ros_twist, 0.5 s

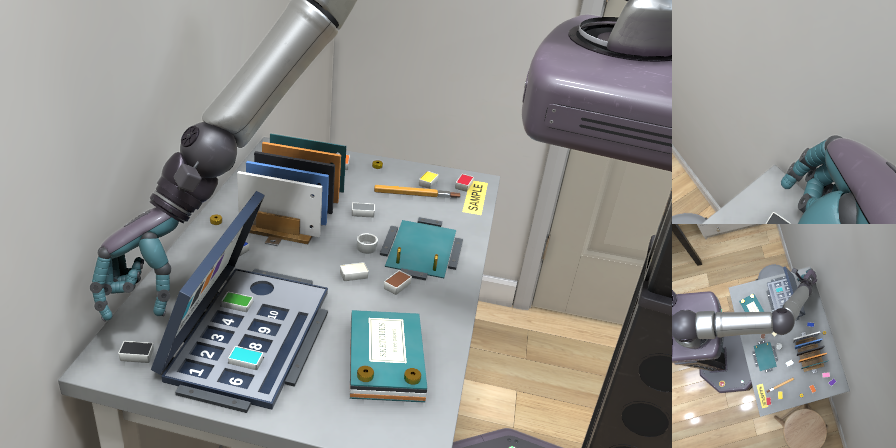R 566 368 81, -29 41 -87, 81 58 0, 34, tips 15 13 124, 15 81 125, 6 44 75, -10 40 66, -21 39 60. Base. Camera 27 931 705, 34 -77 -54, -90 -43 4

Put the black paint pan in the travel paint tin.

twist: {linear: {x: 0.001, y: 0.001, z: -0.037}, angular: {x: 0.00, y: 0.01, z: 0.01}}
gripper: {position: 0.034}
thumb: {thumb_x: 0.000, thumb_y: 0.000, thumb_z: 0.000}
index: {index_x: 0.000, index_y: 0.000, index_z: 0.000}
middle: {middle_x: 0.000, middle_y: 0.000, middle_z: 0.000}
ring: {ring_x: 0.000, ring_y: 0.000, ring_z: 0.000}
little: {little_x: 0.000, little_y: 0.000, little_z: 0.000}
cmd_vel: {linear: {x: 0.000, y: 0.000}, angular: {z: 0.000}}
